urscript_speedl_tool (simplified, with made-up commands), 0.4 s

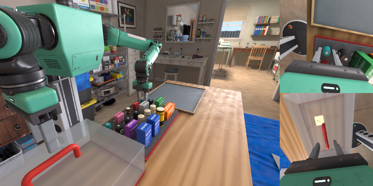R -203 202 225, 0 100 0, -85 0 53, 46. L 11 367 750, 0 100 0, 84 0 -54, 34. Camera 608, 0 39 92, 100 1 0

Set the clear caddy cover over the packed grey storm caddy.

right: speedl(in_tool([0.002, 0.001, 0.125, 0.00, 0.00, 0.02]), a=5)
right: rq_move(148)
left: speedl(in_tool([0.091, 0.014, -0.112, 0.00, 0.00, 0.00]), a=5)
left: rq_move(176)
